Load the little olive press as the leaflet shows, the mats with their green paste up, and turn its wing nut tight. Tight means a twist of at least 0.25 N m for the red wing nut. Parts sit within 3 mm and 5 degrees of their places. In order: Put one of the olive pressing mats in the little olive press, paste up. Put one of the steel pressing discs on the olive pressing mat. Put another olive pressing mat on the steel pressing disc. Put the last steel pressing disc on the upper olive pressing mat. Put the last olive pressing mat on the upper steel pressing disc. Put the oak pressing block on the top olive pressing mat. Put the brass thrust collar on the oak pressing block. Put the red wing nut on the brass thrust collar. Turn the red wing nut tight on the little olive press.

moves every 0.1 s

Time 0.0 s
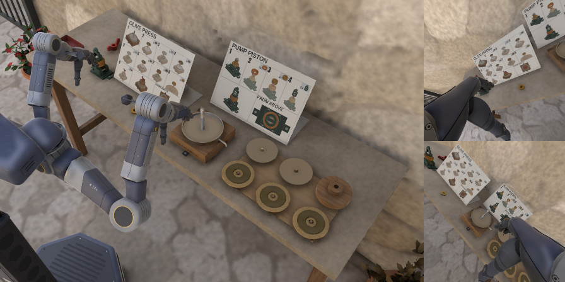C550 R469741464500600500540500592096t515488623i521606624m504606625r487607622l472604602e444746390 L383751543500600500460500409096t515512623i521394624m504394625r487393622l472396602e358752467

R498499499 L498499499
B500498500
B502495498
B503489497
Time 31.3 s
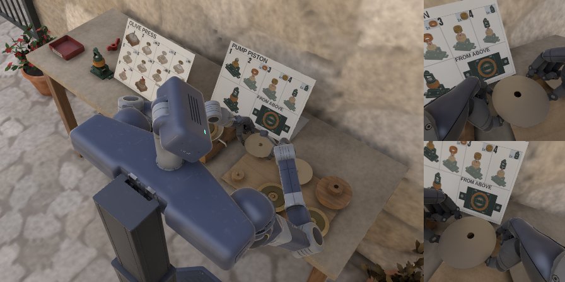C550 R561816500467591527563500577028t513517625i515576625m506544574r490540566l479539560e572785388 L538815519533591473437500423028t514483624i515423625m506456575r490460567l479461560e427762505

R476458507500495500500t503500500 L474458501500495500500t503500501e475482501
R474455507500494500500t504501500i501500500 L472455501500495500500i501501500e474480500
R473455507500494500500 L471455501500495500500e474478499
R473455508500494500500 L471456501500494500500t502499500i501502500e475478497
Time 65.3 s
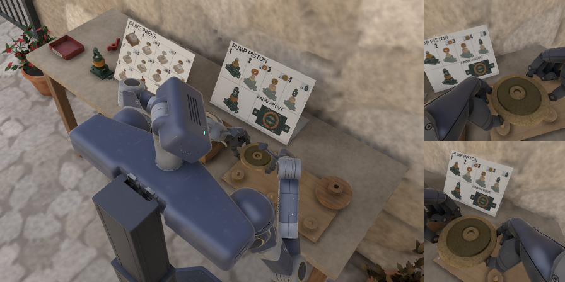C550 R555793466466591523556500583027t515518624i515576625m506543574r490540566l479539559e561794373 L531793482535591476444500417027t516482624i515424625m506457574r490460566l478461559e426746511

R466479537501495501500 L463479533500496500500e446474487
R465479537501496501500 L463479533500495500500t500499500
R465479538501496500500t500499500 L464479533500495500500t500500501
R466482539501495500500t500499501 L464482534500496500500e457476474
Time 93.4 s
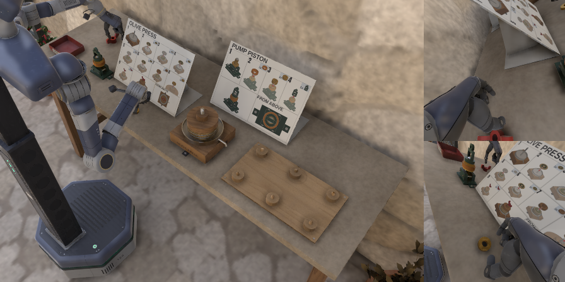C550 R417822571483598502509500600031t516515607i516578607m506543574r490541566l479539560e397799477 L377812689501600503401500516035t515488624i515419625m506457574r490460566l478461560e297750643

R492511505500500500500e514493491 L480501532510491499500
R493512504e512494493 L480506532510490499500
R495512502e509495494 L483512527508492499500
R498512500e507495494 L491519515505495500500
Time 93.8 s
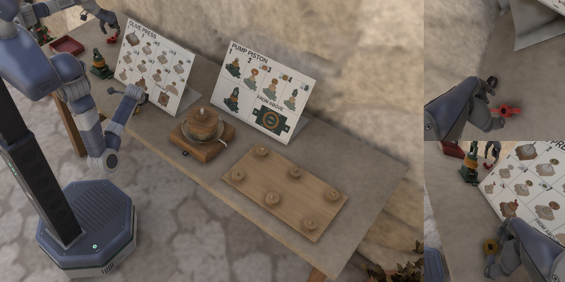C550 R414827573483598501509500600031t516515607i516578607m506543574r490541566l479539560e402796474 L369815703501599516400500503035t515488624i515419625m506457574r490460566l478461560e293751642

R500512499e507495494 L497523504502498500500
R500512499e507495495 L500521499
R499511499e507496496 L500517498
R500506498 L500509499
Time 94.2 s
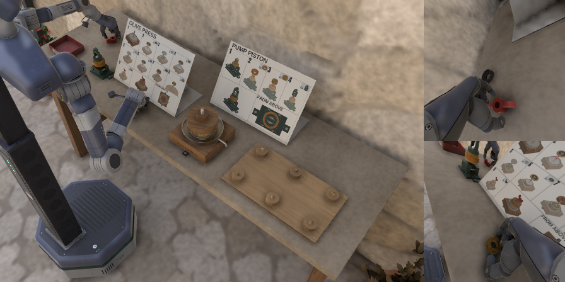C550 R414832573483598502509500600031t516515607i516578607m506543574r490541566l479539560e405794471 L368824705500599517400500502035t515488624i515419625m506457574r490460566l478461560e296756641

hold
R500503499
Rt500503499i500496500 Lt500496500i499504500
Rt501512499i501488500 Lt500488500i499512500
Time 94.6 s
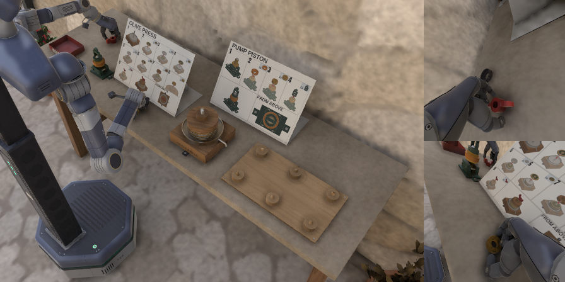C550 R414832572483598501509500600027t516517606i516576607m506543574r490541566l479539560e405794471 L368825705501598517400500502031t515486624i515422625m506457574r490460566l478461560e296756641

Rt501512500 Lt500488500i500512500
Rt501506500i500500499 Lt500489500i500511500
Rt500502499i500499498m500500498r500500498l500500499 Lt500495500i500505500
Rt500506498i501494497m500500497r500500497l500500497 Lt500499499
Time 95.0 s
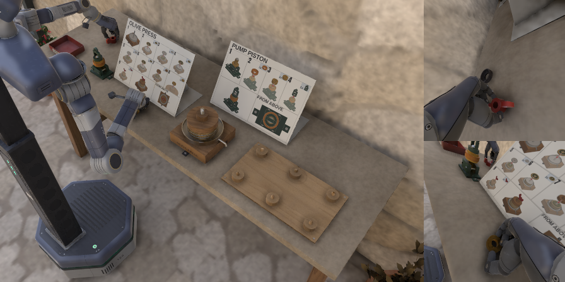C550 R414833572483598501509500600020t517522606i517572607m506544574r490541566l479539559e405794471 L368825705501598517400500502018t515476625i515431626m506457574r490460566l478461560e296756641

Rt500508498i501491497m500500497r500500497l501500497 Lt501491498i502511497m500500498r500500498l501500498
Rm500500497r500500497 Lt501484495i503518494m500500497r500500497
Rt501511498i502490498m500500497r500500497l501501498 Lt501481495i503520494m500500497r500500497l501500497
Rm500500497r500500497l501500498 Lt501480495i502520494m500500497r500500497
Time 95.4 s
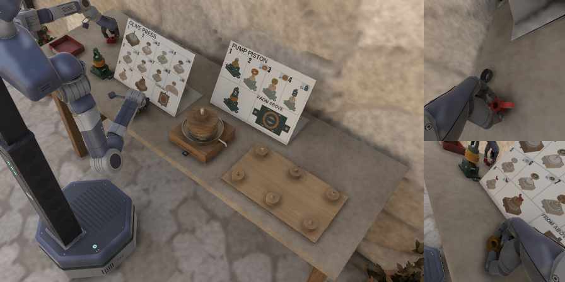C550 R414833573483598501509500600019t517523606i517570607m506544570r490540562l479539556e405794471 L368825705501598517400500502016t515476624i516433625m506457572r490460564l479461557e296756641

Ri502490497m500500497r500500497l500500498 Lm500500497r500500497l501500497
Ri501490496m500500497r500500497l500500498 Li503519494m500500497r500500497
Lt501486497i502513497m500500497r500500497l500500498
Rm500500497r500501498l500501498 Lt501491498i502508498m500500497r500500497l500500498
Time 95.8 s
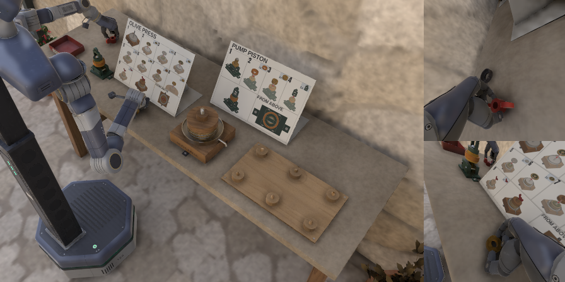C550 R414833573483598501509500600019t517523606i517570607m506544566r491540558l479540553e405794471 L368825705501598517400500502016t515476624i515433625m506457567r491460560l479461554e296756641

Li501509498m500500497l500500498
R499500499 L500498499m500500497r500499498l500499498
R499492499m500501499r499501499l500501499e509496499 L500491499
R499480500e517493499 L500481498
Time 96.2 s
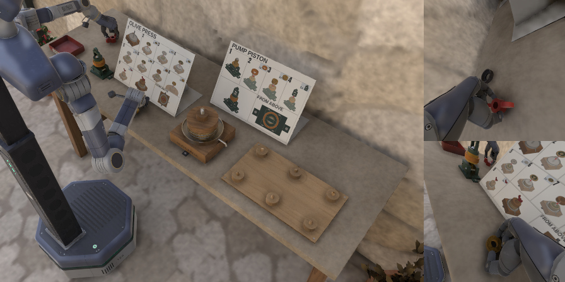C550 R414830573483598501509500600019t517523607i517570607m506544563r490542557l478541551e407793470 L368823705501598517400500502017t515476624i515432625m506457564r491460557l479460552e295756641

R499464500t500508498i501493498m500501499l500501499e517495505 L498468497t500489498i501511497m500499499r499499499l500499499
R499453501t500505498i501496499r500501499 L496458495t501488498i502512497
R499449508t500506498i501494498 L491453489t501486497i502514496m500499499r499499499l500499499e477477503
R498451518t500507498i501493498r500501499 L486454483t501484496i503516496r500498499e471477500
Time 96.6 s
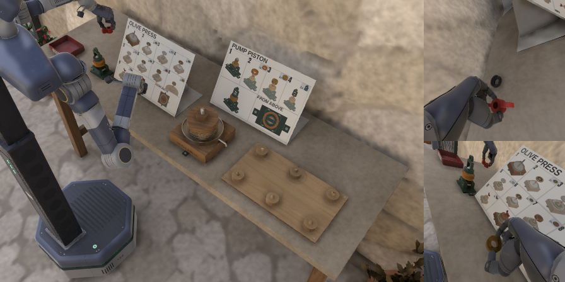C550 R414811576483598502509500600019t517523606i517570608m506545563r490543556l478542551e415792476 L366805702500598518400500502017t515476624i515433625m506455563r490459556l478459551e287748642

R497456528t500508497i501492497 L482458479t501482495i502518495e468479496
R497460536t500509497i501491496e543484551 L481460477t501480494i502520494e468479493
R497463540t501510497i502490496 L479461475e468479491
R496465542t501511497i502489496 L479461474i503520494e470481489
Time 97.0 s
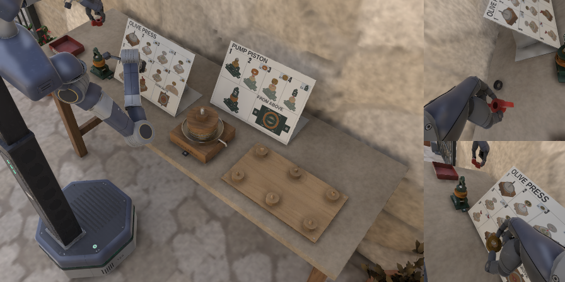C550 R413794592483598501509501600019t517523606i517570608m506545563r490543556l478542551e433786497 L357789692500598518400500502016t515475624i515433625m506455563r490457556l478459551e272738639

R496465542 L479461474e474481489
R496467540 L480463475e476480488
R497473532 L484470480
R498481522 L489478486
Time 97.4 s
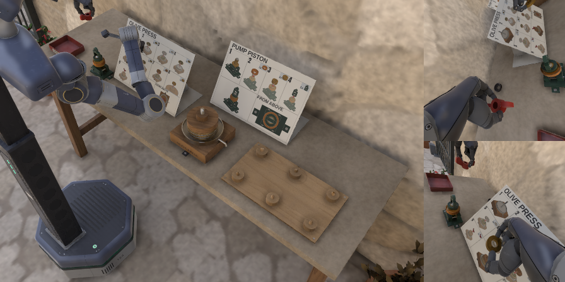C550 R411782607483598501509501600019t517523607i517570608m506545563r490543556l478542551e443773518 L350776684501598518400500502016t515475624i515433625m506455563r490457556l478459551e261731633

R499490511 L495488492
hold
hold
hold
